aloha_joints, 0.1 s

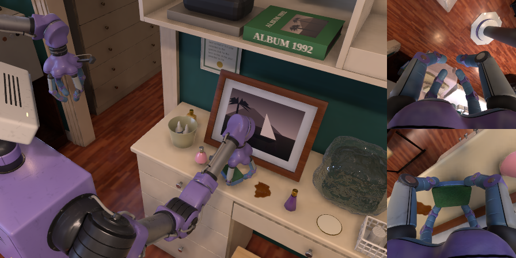R joints 43 -4 67 52 -135 36, 719 -201 907, 6 7 -100, 95 31 8, 88, tips 0 -53 179, 54 0 179, 0 54 179, -55 0 179. L joints -1 137 118 -70 81 -93, 444 405 1199, 0 0 -100, 0 -100 0, 39, tips 0 30 179, 29 0 179, 0 -29 179, -29 0 179. Camera -156 -621 1937, 63 45 -64, 59 -81 1
[-0.024, 2.393, 2.055, -1.223, 1.420, -1.631, 0.20, 0.000, 0.030, 0.179, 0.029, 0.000, 0.179, 0.000, -0.029, 0.179, -0.029, 0.000, 0.179, 0.754, -0.069, 1.163, 0.900, -2.363, 0.620, 0.45, 0.000, -0.053, 0.179, 0.054, 0.000, 0.179, 0.000, 0.054, 0.179, -0.055, 0.000, 0.179]

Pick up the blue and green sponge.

[-0.025, 2.395, 2.054, -1.222, 1.419, -1.631, 0.20, 0.000, 0.030, 0.179, 0.030, 0.000, 0.179, 0.000, -0.030, 0.179, -0.030, 0.000, 0.179, 0.756, -0.034, 1.159, 0.955, -2.386, 0.426, 0.43, 0.000, -0.053, 0.178, 0.052, 0.000, 0.179, 0.000, 0.052, 0.179, -0.052, 0.000, 0.179]
